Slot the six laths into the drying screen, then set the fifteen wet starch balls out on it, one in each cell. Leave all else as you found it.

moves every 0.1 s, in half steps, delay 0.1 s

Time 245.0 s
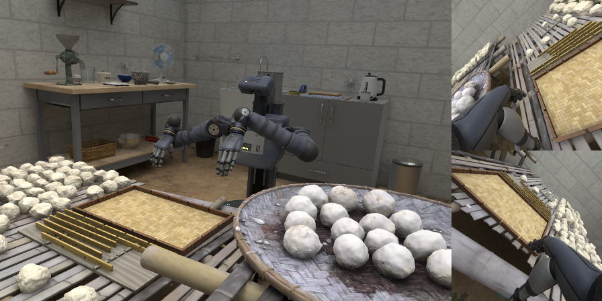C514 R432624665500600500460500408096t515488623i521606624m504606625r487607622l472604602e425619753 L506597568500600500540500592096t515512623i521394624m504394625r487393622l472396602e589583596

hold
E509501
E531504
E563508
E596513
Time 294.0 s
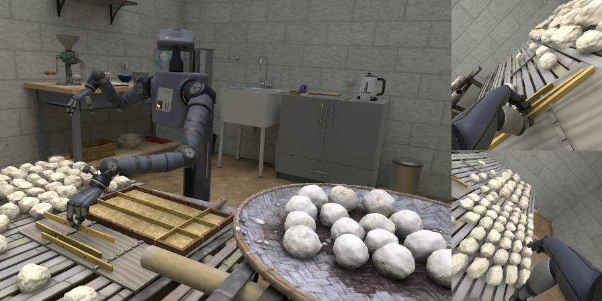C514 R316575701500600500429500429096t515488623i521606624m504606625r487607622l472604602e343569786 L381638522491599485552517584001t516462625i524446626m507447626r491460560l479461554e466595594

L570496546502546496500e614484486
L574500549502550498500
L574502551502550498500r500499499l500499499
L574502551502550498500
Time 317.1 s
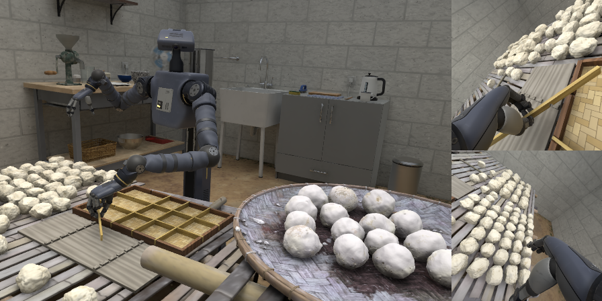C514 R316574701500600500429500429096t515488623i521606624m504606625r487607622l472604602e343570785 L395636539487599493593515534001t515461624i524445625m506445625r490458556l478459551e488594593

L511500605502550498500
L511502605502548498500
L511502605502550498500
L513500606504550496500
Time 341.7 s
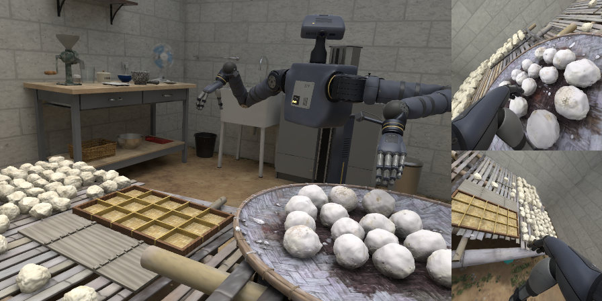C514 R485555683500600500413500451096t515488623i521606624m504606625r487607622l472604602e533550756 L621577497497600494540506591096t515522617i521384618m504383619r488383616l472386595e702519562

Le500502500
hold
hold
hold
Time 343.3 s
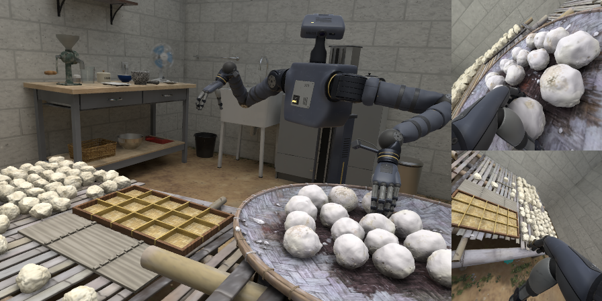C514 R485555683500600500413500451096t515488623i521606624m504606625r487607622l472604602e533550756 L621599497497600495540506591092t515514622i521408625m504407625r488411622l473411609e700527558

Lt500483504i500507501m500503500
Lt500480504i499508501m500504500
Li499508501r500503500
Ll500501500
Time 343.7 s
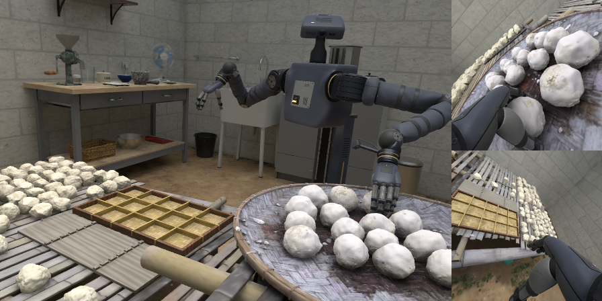C514 R485555683500600500413500451096t515488623i521606624m504606625r487607622l472604602e533550756 L621599497497600495540506591083t516506624i521408625m504407625r487411621l473412609e700527558

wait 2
L502498500502498498500
L502484500
L502462498
L500426500
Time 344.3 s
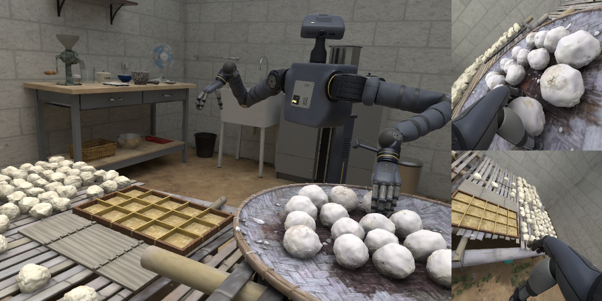C514 R485555682500600500413500451096t515488623i521606624m504606625r487607622l472604602e533550756 L621599497499600496539505592081t516504625i521408625m504407625r487411622l473413609e700526558

L498402502e509466515
L498400502e509474517
L500420500
L500458500i500508500
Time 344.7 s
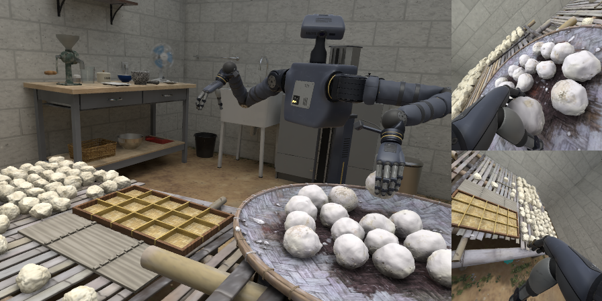C514 R485554683500600500413500451096t515488623i521606624m504606625r487607622l472604602e533550756 L621581497498600495539505592081t516504625i521408625m504407625r487411622l473413609e701520561

L500488500
hold
Lm500504500
L491496498500502500500
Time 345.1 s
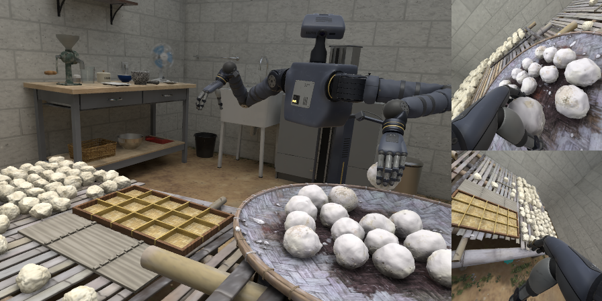C514 R485555682500600500413500451096t515488623i521606624m504606625r487607622l472604602e533550756 L621576497498600495539505592080t516504625i521409625m504407625r487411622l473413609e702519561

L467496486498508500500
L434498474498512500500
L404500465498516502500e448506406
L384500467498520502500e432510397
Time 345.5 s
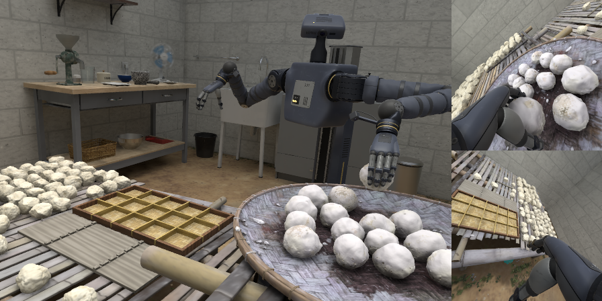C514 R485554682500600500413500451096t515488623i521606624m504606625r487607622l472604602e533550756 L611576493498600495545506589080t516504625i521409625m504407625r487411622l473413609e698518554

L371498474496522501500e419506395
L367494484496524501500
L365496497496524503500
L363496508496522503500
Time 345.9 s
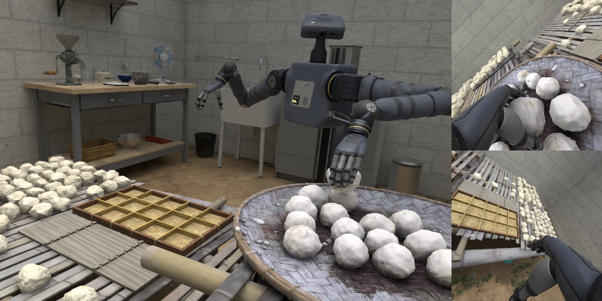C514 R485554682500600500413500451096t515488623i521606624m504606625r487607622l472604602e533550756 L583576488496600494560507580080t516503625i521409625m504407625r487411622l473413609e681519532

L366496521496522503500
L368496533498524502500
L372496545498524502500
L376496556496524503500
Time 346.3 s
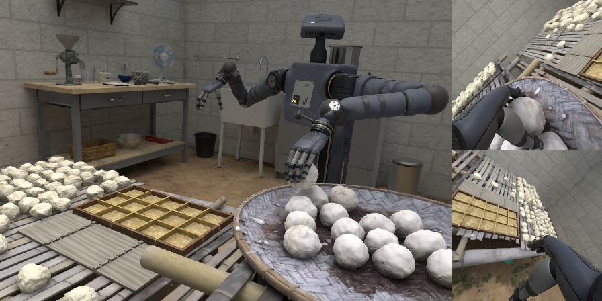C514 R485555682500600500413500451096t515488623i521606624m504606625r487607622l472604602e533550756 L554576493493600494573509568080t516503625i521409625m504407625r487411622l473413609e658518517

L382498567496522503500e395494471
L390506576499522504500e394496477
L398524584499522504500e398502489
L409542588496522503500e399512495
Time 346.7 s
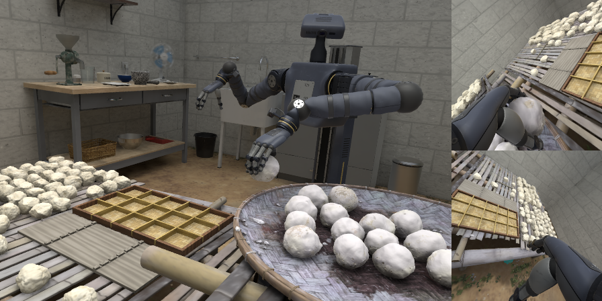C514 R485555682500600500413500451096t515488623i521606624m504606625r487607622l472604602e533550756 L529578508490599494583512555080t516503625i521409625m504407625r487411622l473413609e635517510

L419558591498520502500
L432568592498520502500
L441572595499520504500
L445576596499518504500e419548521
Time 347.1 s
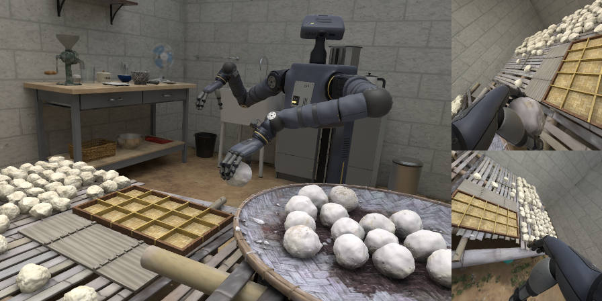C514 R485554682500600500413500451096t515488623i521606624m504606625r487607622l472604602e533550756 L512591528488599494590513541080t516503625i521409625m504408625r487411622l473413609e614522510

L451578599498518502500e422550527
L457576604498520502500e425556534
L463572607501520504500e432558539
L467568608501518504500e437556542
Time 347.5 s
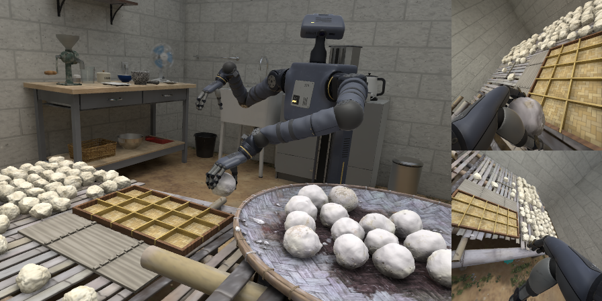C514 R485555682500600500413500451096t515488623i521606624m504606625r487607622l472604602e533550756 L501609550486599496595515527080t516503625i521409625m504408625r487411622l473413609e597533516

L475570603498518502500e444560547
L481578583498514502500e458562547
L490588547500508502500e478564543
L499592516e493558536
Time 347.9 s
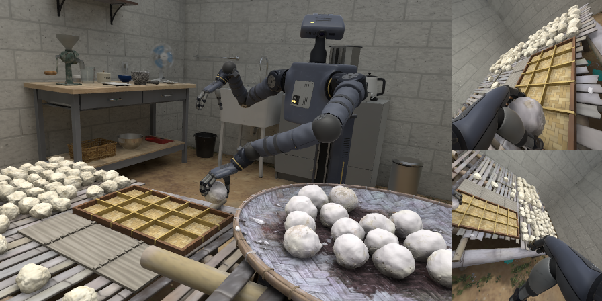C514 R485555683500600500413500451096t515488623i521606624m504606625r487607622l472604602e533550756 L496626570484599497597517516080t516503625i521409625m504408625r487411622l473413609e585546526

L502580502e499548529
L502564500e501540524
L500546500e500530520
L500528500e501518514
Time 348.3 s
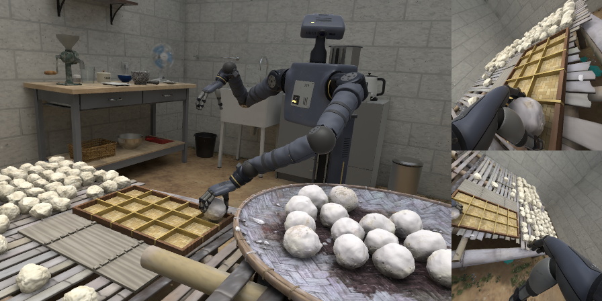C514 R485555682500600500413500451096t515488623i521606624m504606625r487607622l472604602e533550756 L496643571484599498597517516080t516503625i521409625m504408625r487411622l473413609e584557533

L502512500r500504500e499508506
hold
hold
hold
L500498498t499491501i499506500m501503500r501502500l500499500
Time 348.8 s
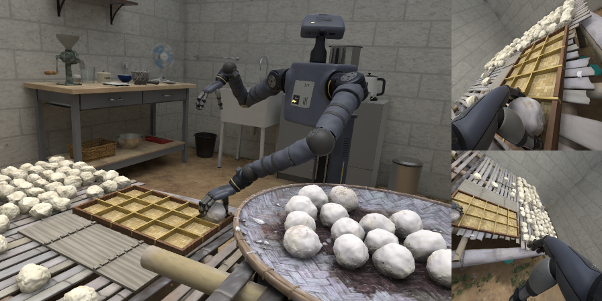C514 R485555682500600500413500451096t515488623i521606624m504606625r487607622l472604602e533550756 L496646571483599498597517516080t516503625i521409625m503408625r487411622l473413609e583560535

L500492498t499500499i500496499m500494499r501492500l499490496
L500472500t499513496i500483497m500483497r501483498l500483493
L500446500t499518493i500478494m500482496r500475495l500480490
L500420500i500481494m500483495r500481495e500452469
L501404496500498500500i500491496e500442465
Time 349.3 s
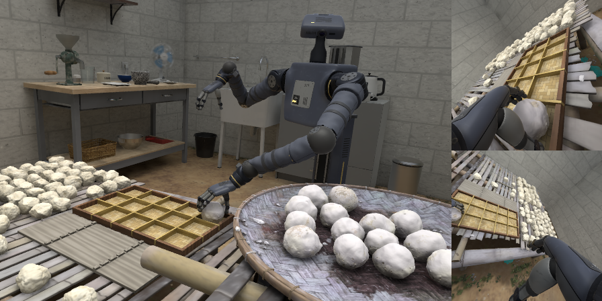C514 R485555682500600500413500451096t515488623i521606624m504606625r487607622l472604602e533550756 L496640570483599497597517516096t515513622i521394623m504393623r488395620l472396603e584557533

L505398473500490500500m500496499l500496497e509436460
L512402447500480498500l499496497e521438459
L519414417501470496500e535444459
L528426399501462496500e544452461
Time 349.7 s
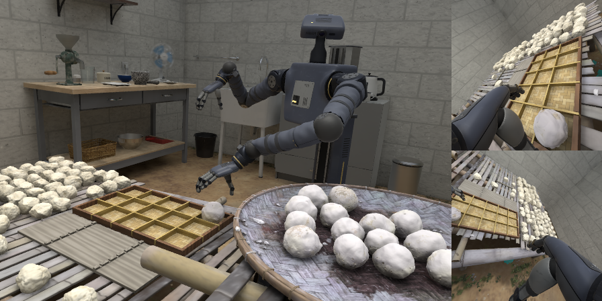C514 R485555683500600500413500451096t515488623i521606624m504606625r487607622l472604602e533550756 L497618565483599496596517523096t515521618i521385619m504385620r488385617l472389598e586544524

L535426396502458498500l500499499e548456464
L538420399502460498500e549452468
L545418404502460498500e555450469
L550416409501462496500
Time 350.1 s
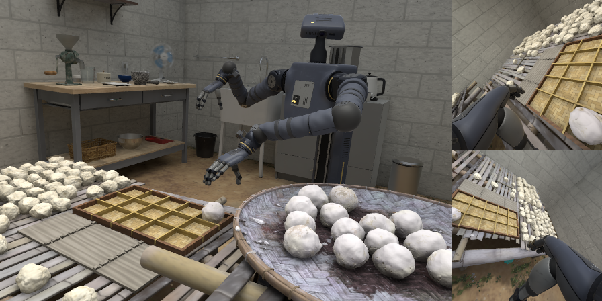C514 R485555682500600500413500451096t515488623i521606624m504606625r487607622l472604602e533550756 L504602543487599493585515550096t515521618i521385619m504385620r488385617l472389597e597533516

L557418412501460496500
L563420413502460498500
L576428416502458498500e564466486
L587438421502456498500e569468489
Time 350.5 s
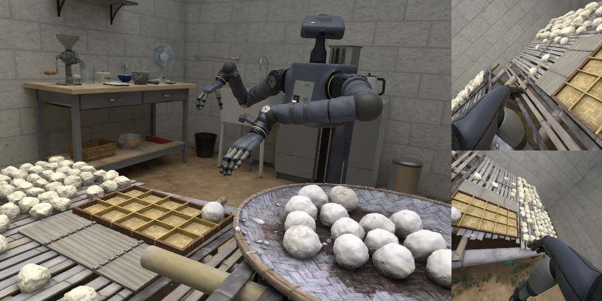C514 R485555682500600500413500451096t515488623i521606624m504606625r487607622l472604602e533550756 L516584523491599491567513573096t515521618i521385619m504385620r488385617l472389598e610525511

L598460425502454498500e576476492
L609480431502452498500
L619492441504450497500
L623496452504450497500
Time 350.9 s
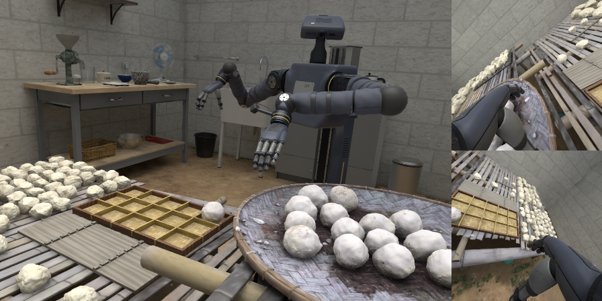C514 R485555682500600500413500451096t515488623i521606624m504606625r487607622l472604602e533550756 L538575507495599490538511592096t515521618i521385619m504385620r488385617l472389597e626520509

L630502465504450497500
L632502479504450497500
L633502493504450497500
L631502506502450500500
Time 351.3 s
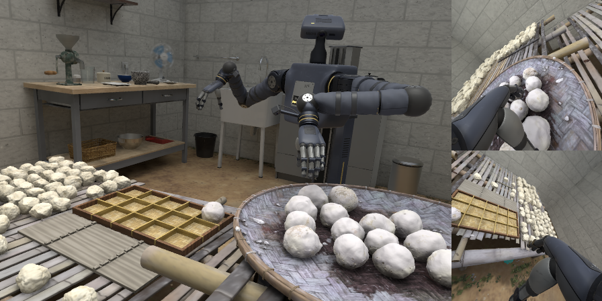C514 R485554682500600500413500451096t515488623i521606624m504606625r487607622l472604602e533550756 L565574499499600492502508600096t515521618i521385619m504385620r488385617l472389597e645519512

L621504514502454500500
L601510520504462499500
L564524514502476498500
L530534509502488498500
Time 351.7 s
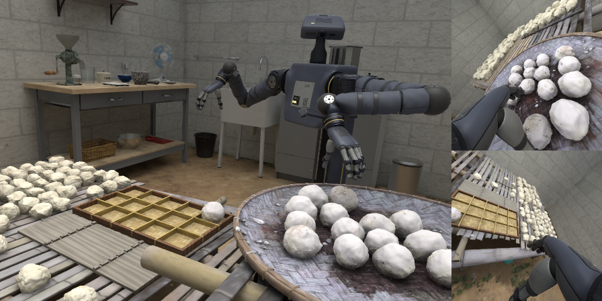C514 R485554682500600500413500451096t515488623i521606624m504606625r487607622l472604602e533550756 L591575502501600495469505595096t515521618i521385619m504385620r488385617l472388597e662518518

L509526502
hold
L500500500500500500500
hold
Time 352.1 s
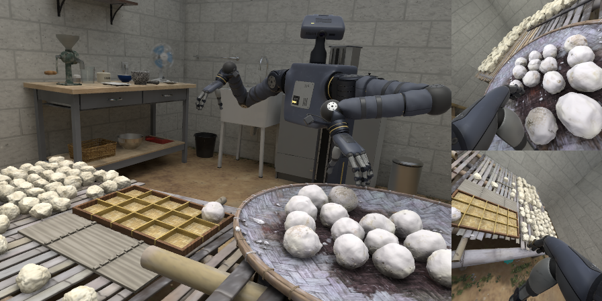C514 R485555682500600500413500451096t515488623i521606624m504606625r487607622l472604602e533550756 L595580503502600495464505593096t515521618i521385619m504385620r488385617l472388597e664518519

hold
hold
L498530500t500493505i500507505m500509505r500508505l500512508
L498560500t500489506i500511506m500512505r500512505l500515509
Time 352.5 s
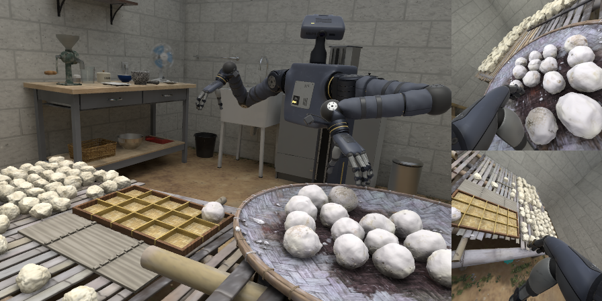C514 R485555682500600500413500451096t515488623i521606624m504606625r487607622l472604602e533550756 L595580503502600495463505593096t515521618i521385619m504385620r488385617l472388597e664518519

L498578500t500489505i500513506m500512504r500513504l500513508
L500578500t500486503i500514503m500511501r500512501l500508504
L500562500m500513500r500512500l500503502
L500540500i500512500m500512500r500512500l501509503
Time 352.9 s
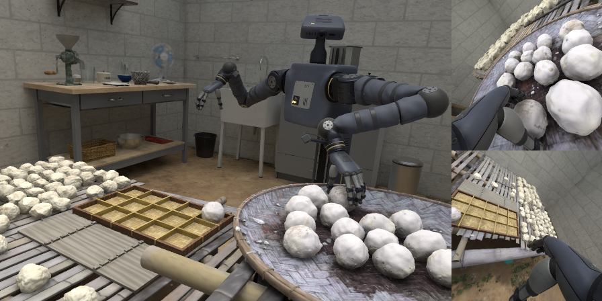C514 R485555682500600500413500451096t515488623i521606624m504606625r487607622l472604602e533550756 L595596503502600496463505593090t515506624i521402626m504400625r488401622l472404607e659520517

L500520500t500499500i500511500m500512500r500512500l501504502
Lt500492500i500510500m500505500r500505500l500505501
Lt500489500i500505500m500505500r500504500
Li500504500m500505500
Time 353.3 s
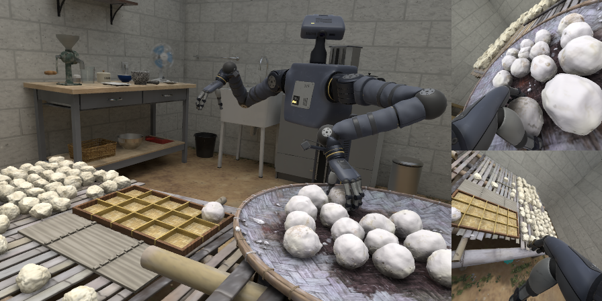C514 R485554682500600500413500451096t515488623i521606624m504606625r487607622l472604602e533550756 L595600502502600495463505593075t515501624i521412625m504409625r488412621l473414610e658521516

Lt500502500i499500500
Lr500505500l499499499
Lt500494500i500502500m500501500r500504500l499499499
Lt500487501i500505500m500502500l499498499
Lt500483501i500507500m500503500l499497498
L500496500l500497498
L500482500l500498498
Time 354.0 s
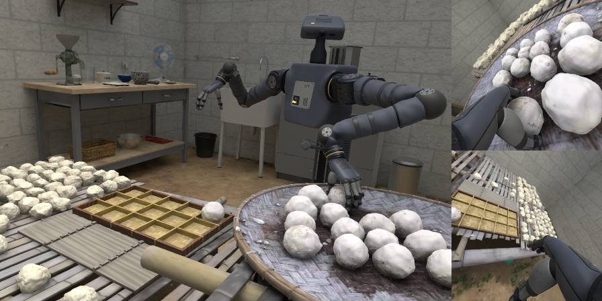C514 R485555682500600500413500451096t515488623i521606624m504606625r487607622l472604602e533550756 L595600503502600495464505593072t516498624i521412625m504410625r487413622l473416611e658521516

L500462500l500498498
L500430500t499487500l499498498
L500406500
L500400502
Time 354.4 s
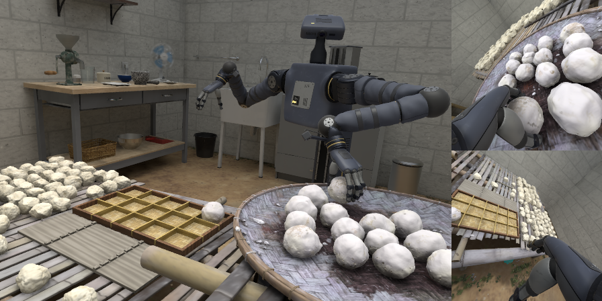C514 R485554682500600500413500451096t515488623i521606624m504606625r487607622l472604602e533550756 L595590502502600495463505593071t517497625i521412625m504410625r487413622l473416610e660520517

L500418502t499487500
L500454500r500504500
hold
hold
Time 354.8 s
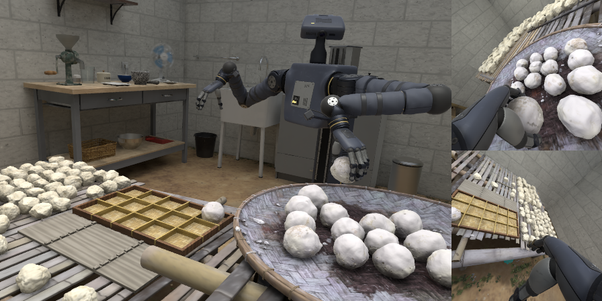C514 R485554682500600500413500451096t515488623i521606624m504606625r487607622l472604602e533550756 L595576503502600495463505593070t517496625i521412625m504410625r487413622l472415609e664518519

Li500507500
L492498500500504500500
L468498492498512500500
L440498485498524498500
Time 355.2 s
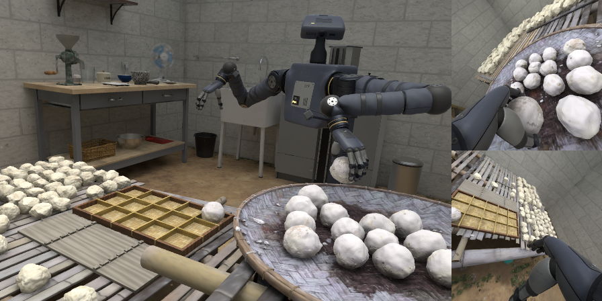C514 R485554682500600500413500451096t515488623i521606624m504606625r487607622l472604602e533550756 L594576502502600495466505594070t516496624i521412625m504410625r487413622l472415609e664518519

L409500483498536498500
L388498487498546500500
L375498493496550501500r501501500
L370496500496552501500
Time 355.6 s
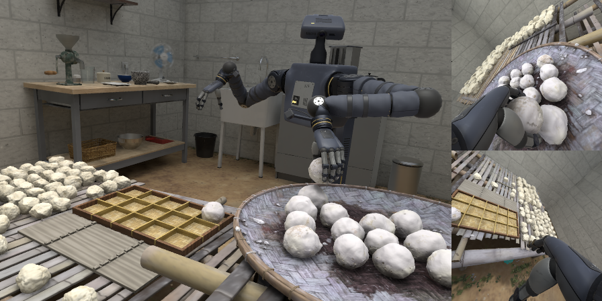C514 R485555682500600500413500451096t515488623i521606624m504606625r487607622l472604602e533550756 L573576499501600493493507600070t516496624i521412625m504410625r487413622l472415609e652520514

L368496513496552501500e419508481
L370496523494552503500m500504500r500501500
L372496532494554503500
L375500540496554503500
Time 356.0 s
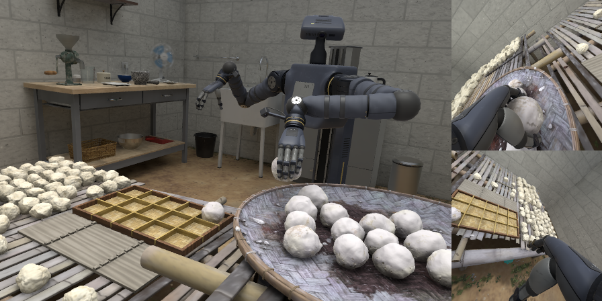C514 R485555682500600500413500451096t515488623i521606624m504606625r487607622l472604602e532550756 L545576502497600491532510594070t516496624i521412625m504410625r487412622l472415609e635523510

L379510549496552503500r500501500
L386526556497550505500
L397548560499548504500e430520509
L410566560499544504500e435524512
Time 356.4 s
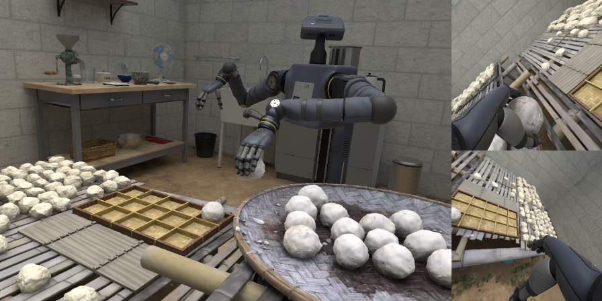C514 R485555682500600500413500451096t515488623i521606624m504606625r487607622l472604602e532550756 L519581513492599490565512575070t516496624i521412625m504410625r487411622l472415609e618526510

L418578560499540504500
L424586563498540502500
L427588567499540504500
L429588568499540504500
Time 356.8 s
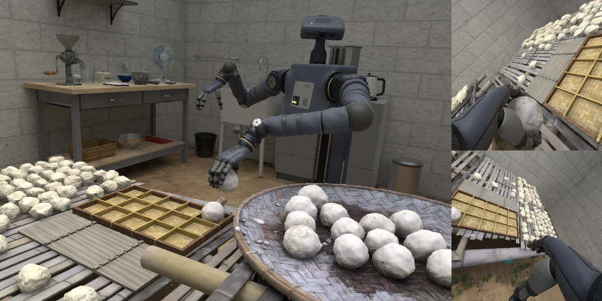C514 R485555682500600500413500451096t515488623i521606624m504606625r487607622l472604602e533550756 L501598526489599492584514552070t516496624i521412625m504410625r487411622l472415609e603534514

L433584574499540504500e438540536
L437580575499540504500e436538541
L444582570499536504500e441542546
L458588557501528504500e452546546
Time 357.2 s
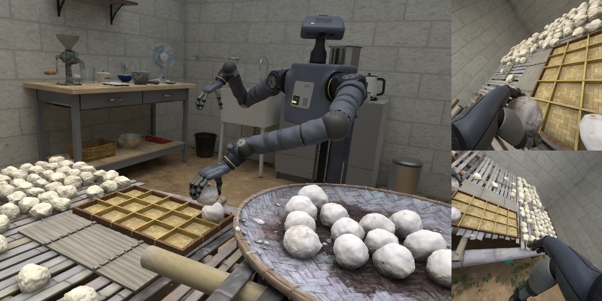C514 R485555682500600500413500451096t515488623i521606624m504606625r487607622l472604602e533550756 L486617541485599496595516525070t516496624i521412625m504410625r487411622l472415609e590543522

L478594533500516502500e468552545
L494592511e483554540
L500578502
L502562500
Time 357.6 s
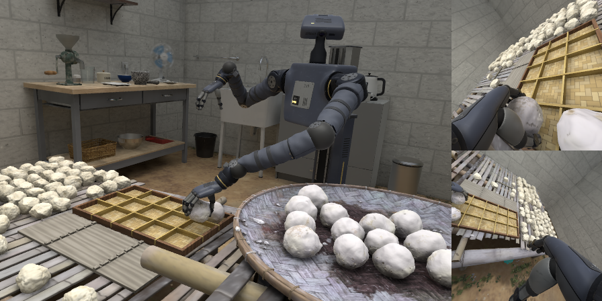C514 R485555682500600500413500451096t515488623i521606624m504606625r487607622l472604602e533550756 L482637547484599497597517515070t516496624i521412625m504410625r487411622l472415609e582553531

L500546500
L502530500
L500512502
hold
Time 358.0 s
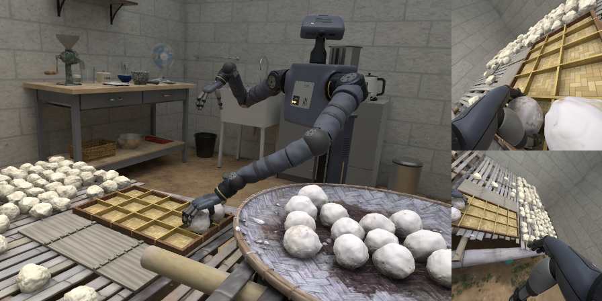C514 R485555682500600500413500451096t515488623i521606624m504606625r487607622l472604602e533550756 L482646547483599497597517515070t516496624i521412625m504410625r487411622l472415609e581561537

L500496500
L502498500
L500498500t499489500i500506500r500500499
L498496500t499499500i500496500m500496499r500492499l500492498
L498486500t499514498i500483498m500484498r500482498l500484495
L498466500t499521495i500477495m500480497r501482498l501481492
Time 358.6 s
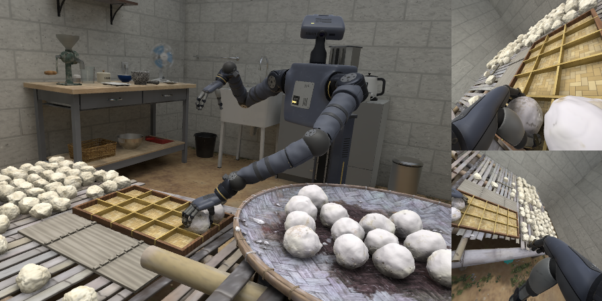C514 R485555682500600500413500451096t515488623i521606624m504606625r487607622l472604602e533550756 L482646547483599497597517516071t516496624i521411625m504409625r487410621l472413608e581561538

L500440498t500520495i500481495m500482496r500485497l500483491
L504416497t500512496m500491498r500491497l500490494e510446457
L509400492500498500500e515434450
L522394476500492500500r500497499l500498499
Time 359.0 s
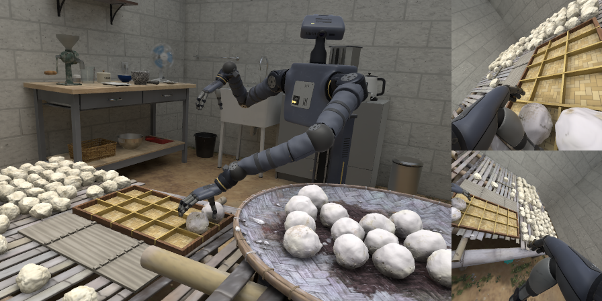C514 R485555682500600500413500451096t515488623i521606624m504606625r487607622l472604602e533550756 L482634547483598497597517516096t515517620i521388621m504388622r487389619l472391599e582554531

L538398454502486498500
L556410432502480498500
L568418420502476498500e572448452
L575418421501474496500e575444457
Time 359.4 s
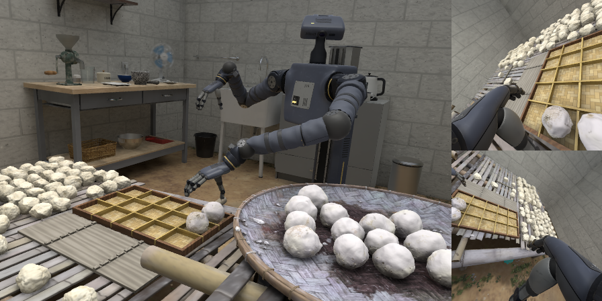C514 R485555683500600500413500451096t515488623i521606624m504606625r487607622l472604602e533550756 L489612538484599496595517525096t515519619i521388620m504387622r487386618l472389598e592541520

L574412427501476496500e578442463
L574410431502476498500e580448471
L577410433502476498500e581454479
L583414431502474498500e585454484
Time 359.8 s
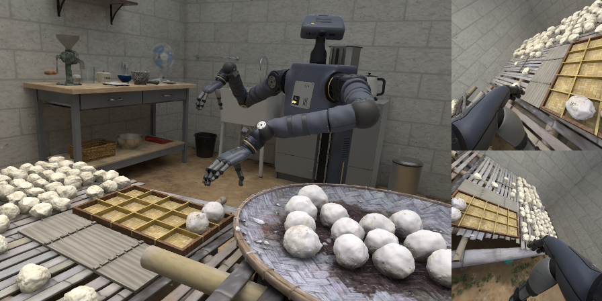C514 R485555682500600500413500451096t515488623i521606624m504606625r487607622l472604602e533550756 L506594522486599494589515543096t515519619i521388620m504387622r487386618l472389598e609530512

L589424430501474496500
L597438431501472496500
L603456430502470498500
L611478428502468498500
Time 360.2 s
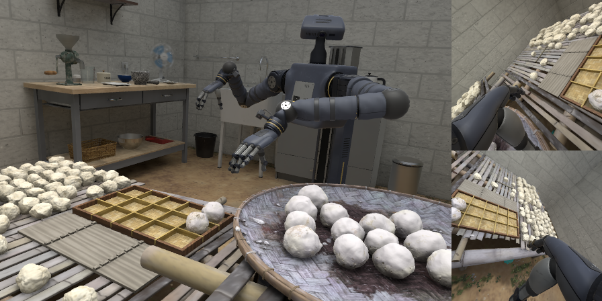C514 R485555682500600500413500451096t515488623i521606624m504606625r487607622l472604602e533550756 L525577507489599492579513559096t515519619i521388620m504387622r487386618l472389598e629522510

L615494427504468497500
L617500431504468497500
L620500435502468498500
L621500439502468498500
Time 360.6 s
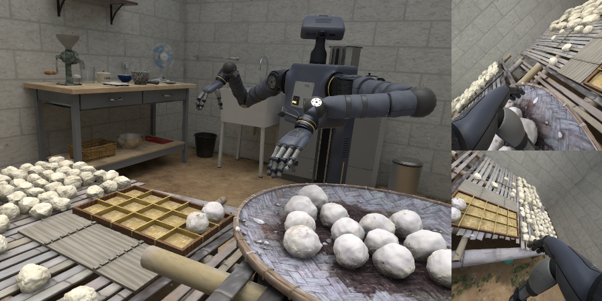C514 R485555682500600500413500451096t515488623i521606624m504606625r487607622l472604602e533550756 L550575492492599492563511577096t515519619i521388620m504387622r487386618l472389598e650520513

L621500440502468498500
L624500444504468497500
L626502448504468497500
L627500452502468498500e568494546
